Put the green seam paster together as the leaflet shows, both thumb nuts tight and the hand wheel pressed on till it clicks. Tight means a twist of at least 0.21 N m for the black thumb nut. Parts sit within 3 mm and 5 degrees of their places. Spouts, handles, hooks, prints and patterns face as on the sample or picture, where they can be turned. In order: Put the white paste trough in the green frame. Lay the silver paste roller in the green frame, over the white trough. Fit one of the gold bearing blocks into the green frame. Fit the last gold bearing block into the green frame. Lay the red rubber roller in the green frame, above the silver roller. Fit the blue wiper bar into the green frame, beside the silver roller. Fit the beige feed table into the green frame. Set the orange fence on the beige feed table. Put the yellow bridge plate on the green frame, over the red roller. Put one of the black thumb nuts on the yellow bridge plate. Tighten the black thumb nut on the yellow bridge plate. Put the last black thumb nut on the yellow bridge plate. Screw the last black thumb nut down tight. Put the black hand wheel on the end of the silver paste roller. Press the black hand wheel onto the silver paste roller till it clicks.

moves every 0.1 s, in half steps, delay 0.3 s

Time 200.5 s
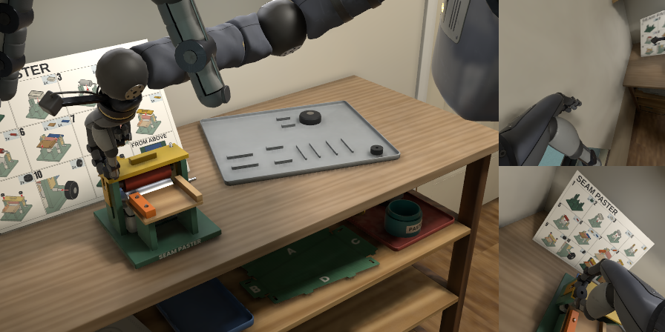C529 R437617463500600500459500591017t515531624i524561625m506565625r490543556l478542551e511567490 L481526320500600500599500489096t515512623i521394624m504394625r487393622l472396602e555533290

Rt501528488i498486495m500484493
Rt500529488
R500498500
R500498500500498500500t500522492i498490497m500488495
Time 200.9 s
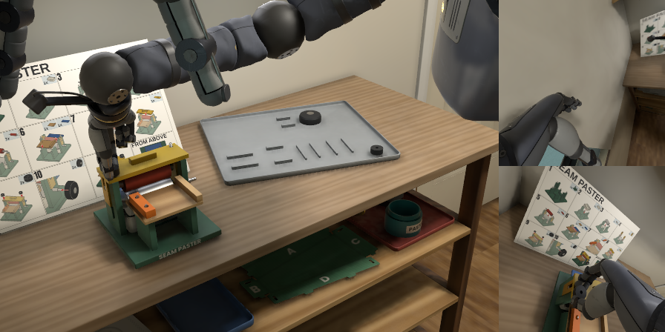C529 R437617464500600500469500595017t518531624i524562625m506564625r490543556l478542551e510567488 L482526320500600500599500489096t515512623i521394624m504394625r487393622l472396602e555533290

R500498500500488500500t500508498i499497499m500496499
R500498500500472500500t500499500i500501500m500501500e505502534
R502498499500442500500t500498500i500502500m500502500
R502500499500414500500t500497500i500503500m500503500
R502500501499402498500t500496500i500504500m500504500e527500600
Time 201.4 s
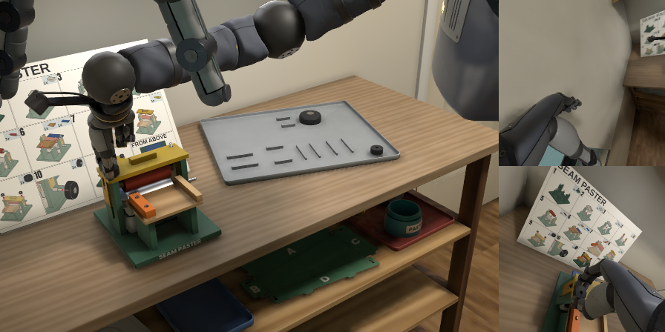C529 R437617464500600500459500591019t518530624i524563625m506565626r490543556l478542551e511567491 L482526320500600500599500489096t515512623i521394624m504394625r487393622l472396602e555533290

R504500501499398498500t498495500i500505500m501505500r500498503l501498502
R502500499498398501500t497495500m501503499r500499503l500499503
R502502499498400501500t497497500m501501500r500498506l501498505e527478578
R502500501498400501500i500501500r500499503l500499503
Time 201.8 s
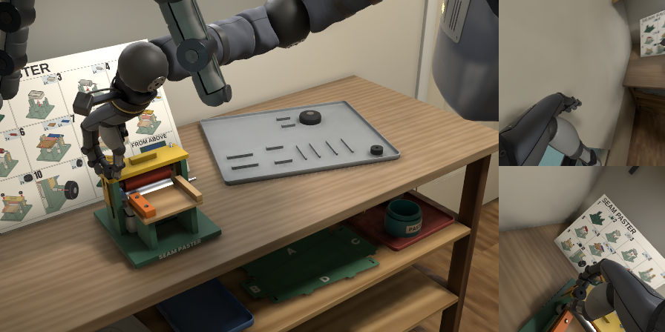C529 R437617463501600501410500544028t518526624i524568625m506570626r490543557l478541551e516567511 L482526321500600500599500489096t515512623i521394624m504394625r487393622l472396602e555533290

R501498502498400501500m500499500l501498503e510460551
R501498502498410501500r500500502l501499503
R499498502498424501500r500500503
R499500502498428499500r500500502
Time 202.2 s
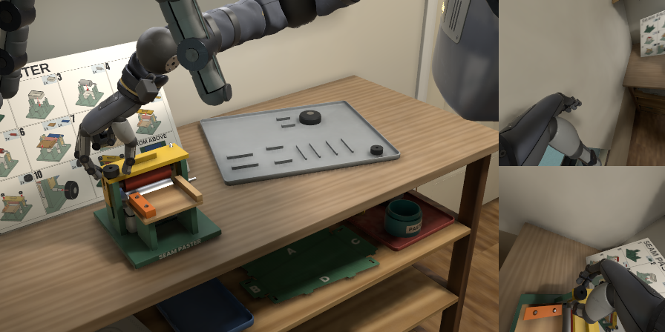C529 R438617463500600501405501470033t515523624i524570625m507571625r490541561l478539556e520561525 L482526321500600500599500489096t515512623i521394624m504394625r487393622l472396602e555533290

R499498502498428501500r500500502l500500501
R498498501498428501500
R500500500500424500500l500501501
R499500502500416500500r500499501
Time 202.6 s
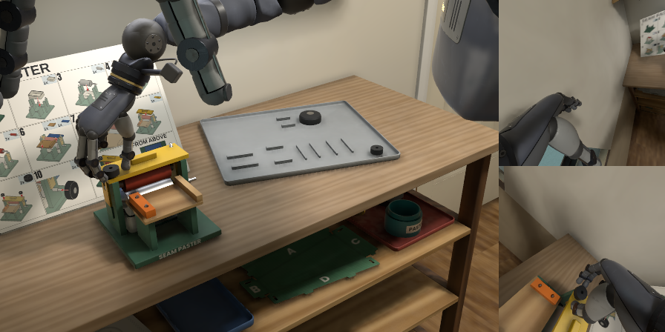C529 R438617464500600500435500424032t515523624i524570625m507570625r490541564l479538559e519558525 L482526320500600500599500489096t515512623i521394624m504394625r487393622l472396602e555533290

R500500500500420500500
R501498498500452500500
R500498500
hold
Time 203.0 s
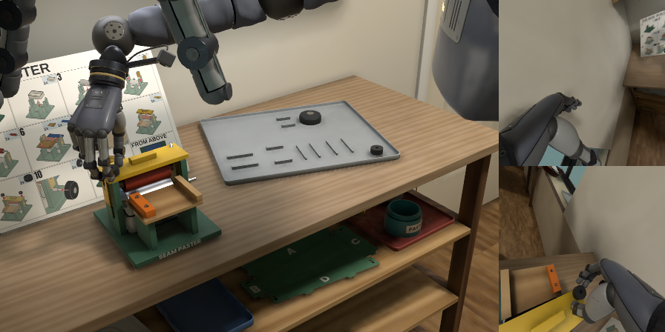C529 R438617464501600500488500401032t515523624i524570625m507570625r490540566l479539560e511557511 L482526321500600500599500489096t515512623i521394624m504394625r487393622l472396602e555533290

hold
hold
Ri500499500m500499500
Rt500509500i500490500m500490500
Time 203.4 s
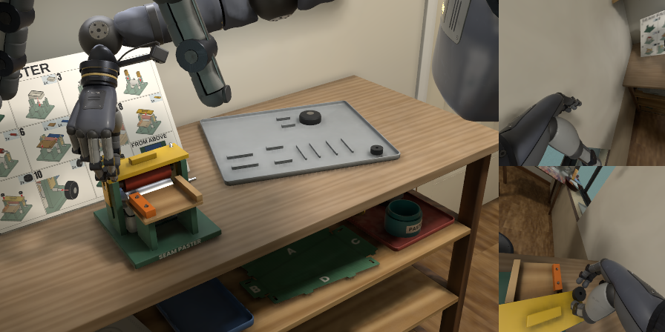C529 R438617464500600500495500400032t515523624i524570625m507570625r490540566l479539560e510556509 L482526321500600500599500489096t515512623i521394624m504394625r487393622l472396602e555533290

Rt500506499i499497499m500497499
Rt500499500i500499500m500499500
Rt500501500i500498500m500499500
Rt501518495i499490498m499490497r500500499l500500499
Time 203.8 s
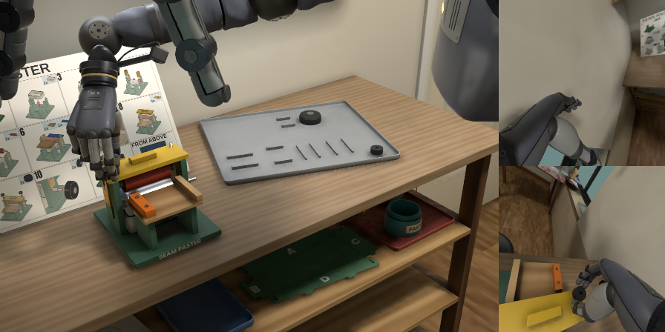C529 R438617464500600500495500400023t515526624i524564625m507565625r490540566l479539560e510556509 L482526320500600500599500489096t515512623i521394624m504394625r487393622l472396602e555533290

Rt503534487i497482494m499482493r500500497l500500497
Rt505541480i497479491m499479489l501500497
Rt505536484i497483493m499482492r500500497
R500498500500510500500t504528489i498487495m499486494r500500497l501501498
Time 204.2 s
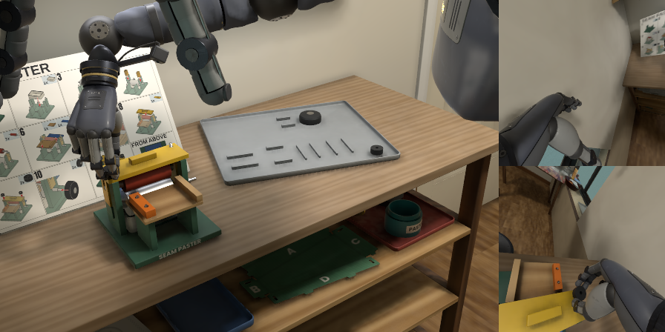C529 R438617464500600500495500400020t515528624i524562625m506564625r490540565l479539558e510556509 L482526320500600500599500489096t515512623i521394624m504394625r487393622l472396602e555533290

R502498499500524500500t504530488i496486495m499485493l500500498
R502498499501544502500t503528489i497487495m500486494r500500497l500500498e524508551
R499500498500560500500t503529488i497486495r500500497l500500498
R500500500498566501500t503528489i498486495l500501498
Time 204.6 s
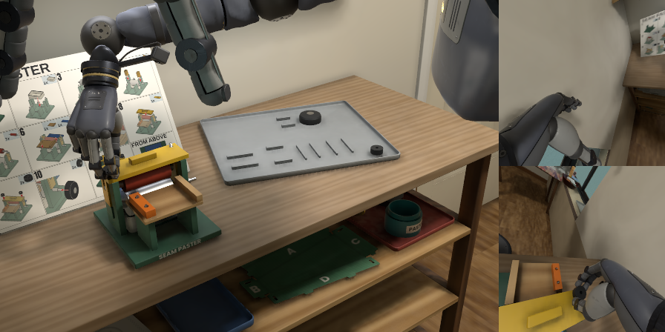C529 R438617464500600500486500401018t515529624i524562625m506563625r490540561l479540555e512557512 L482526320500600500599500489096t515512623i521394624m504394625r487393622l472396602e555533290

R500498500498568501500r500501498l500501498
R499500498500570500500t502528489l500501498e519486538
R499500498500570500500t503529488r499501498
R501500498500570500500t503528489r499501499l500501499
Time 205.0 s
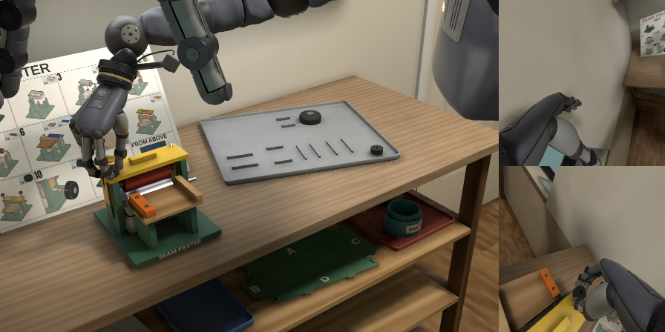C529 R438617464500600500443500418019t515529624i524562625m505563625r491540558l479541553e518558523 L482526321500600500599500489096t515512623i521394624m504394625r487393622l472396602e555533290

R499500498499570498500t503529488l500501499
R499500498499572498500t504533486i497484494m500483492r500502499
R500500500500572500500t505537483i497482493m500481491
R500500500500572500500t506539481i496481492m499479490
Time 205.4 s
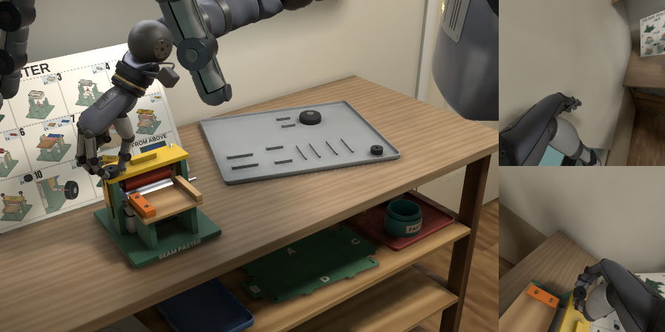C529 R438617463500600500410500457018t514529623i524561625m506564625r490541557l478542551e519557526 L482526321500600500599500489096t515512623i521394624m504394625r487393622l472396602e555533290

R499500498500572500500
R498500501502570499500
R499498502502570499500e478510448
R499498504500572500500
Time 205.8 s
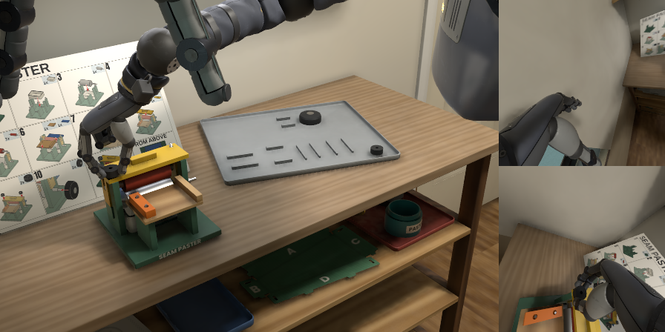C529 R438617463499600500401500515017t513530623i523561625m501563625r490543556l478542551e518562520 L482526320500600500599500489096t515512623i521394624m504394625r487393622l472396602e555533290

R499498504500570500500
R501498504501552498500
R501498504501528498500
R502498501500496500500i498481492m504479489
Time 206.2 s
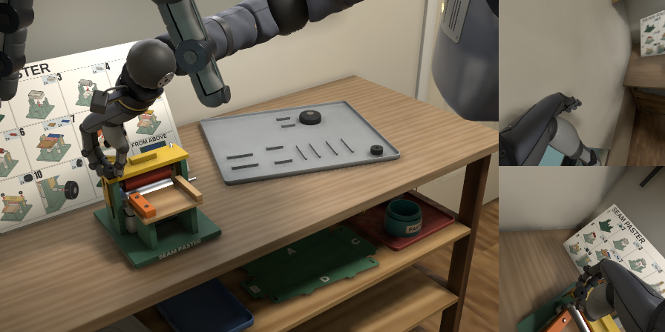C529 R437617463499600500421500561017t511530623i523561624m501563625r490543556l478542551e514565509 L482526320500600500599500489096t515512623i521394624m504394625r487393622l472396602e555533290

hold
hold
hold
hold
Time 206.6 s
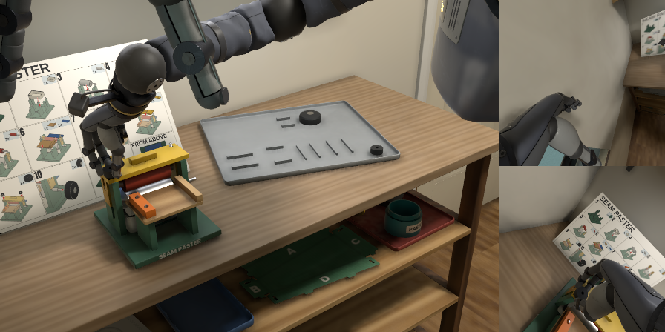C529 R437617463500600500422500562015t512530623i524559624m499562624r490543556l478542551e513565506 L482526320500600500599500489096t515512623i521394624m504394625r487393622l472396602e555533290

R501500504500488500500t507532486i496486494
R502500506500474500500t502513496i498495498m503493497
R504500505499458498500t500499500i500501500m500501500
R504500505499448498500t499498500i501501500m499502500
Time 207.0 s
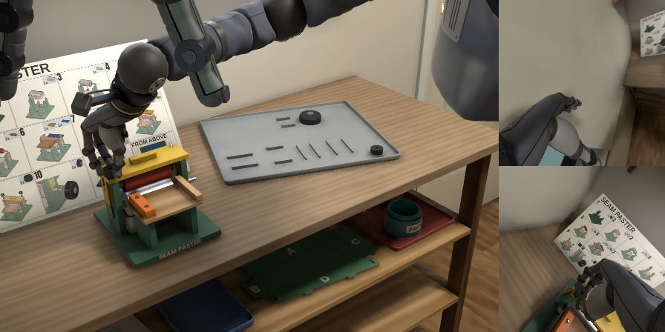C529 R437617463500600500419500559015t512530623i524559624m499562624r490543556l478542551e514565507 L482526320500600500599500489096t515512623i521394624m504394625r487393622l472396602e555533290

R501500504498462501500t498497500i501502500m498504500
Rt499497499i500503499m498505500
R502500499500496500500t500495500i499507500m502506501r500499502l500499501
Rt502496501i499508501m504504501r500498506l501498505
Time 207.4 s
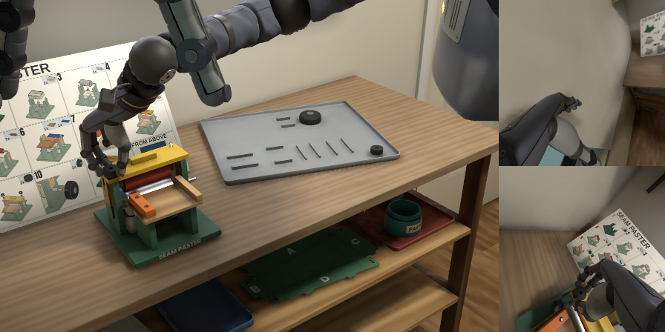C529 R437617464500600500406500533021t513527624i525562625m498564624r490543556l478542551e517564515 L482526321500600500599500489096t515512623i521394624m504394625r487393622l472396602e555533290

Rt502503501i499499501m508498500r500498510l501497509
Rt502508501i499497501m506497500
Rt501506500i499496500m504496500
Rt501505500i500495500m501496500
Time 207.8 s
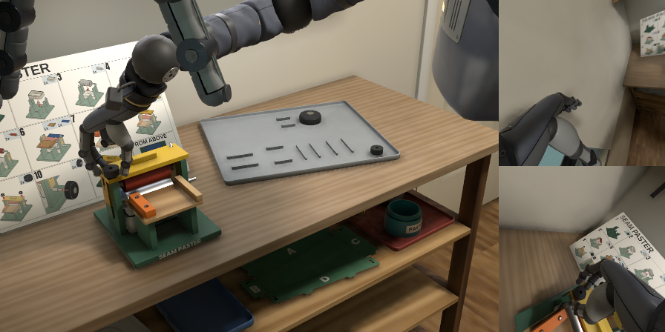C529 R438617464500600500405500531031t514523624i524569625m502569625r490541562l479540556e517564516 L482526320500600500599500489096t515512623i521394624m504394625r487393622l472396602e555533290

Rt501507498i500496499m500497499
Rt502524491i498489496m500489495r500500497l500500498
Rt505538482i497482493m499482491l501500497
Rt506541479i497481492m499480490r500500497
R500498500500502500500t506541479i497480492m499479490r500500497l501501497
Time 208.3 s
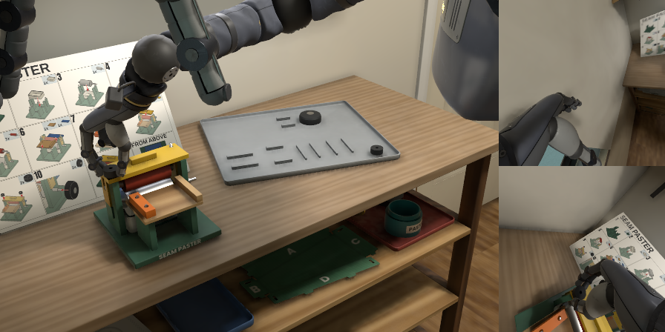C529 R438617464500600500405500531019t515530624i524563625m506565625r490541565l479539559e517564516 L482526320500600500599500489096t515512623i521394624m504394625r487393622l472396602e555533290

R498498501500514500500r500500497
R498498501500526500500r500500497l500500498e488498480
R498498501500536500500r500500497l500500498
R498498501500540500500
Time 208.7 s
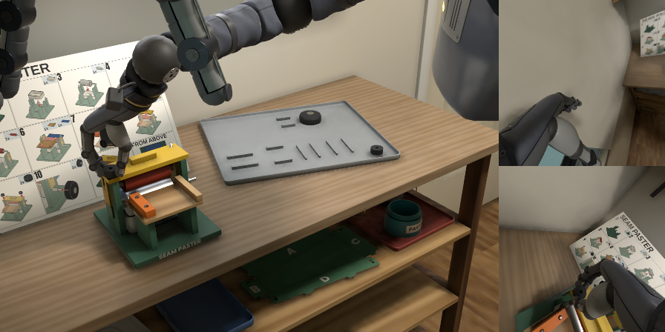C529 R438617463500600500406500535017t515531624i524562625m506565625r490541561l479540556e516565515 L482526321500600500599500489096t515512623i521394624m504394625r487393622l472396602e555533290

R499498502500542500500i496482493r500501497l500501498
R499498502500542500500
R499498504502540499500t513539481i496484494l500501498
R501498504502538499500t516537481i497486494m499479490r499501499
